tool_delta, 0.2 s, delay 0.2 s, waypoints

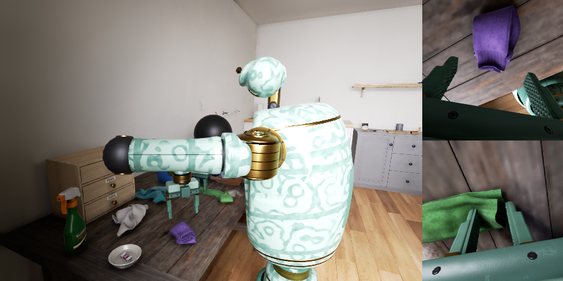R -51 523 1242, 6 100 -2, -86 6 51, 36. L -103 427 793, 1 100 1, 92 -1 40, 90. Base. Camera 539, 0 19 98, 100 0 0

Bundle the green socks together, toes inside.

R500500504499500500500 L500500500500500500500 B500500500
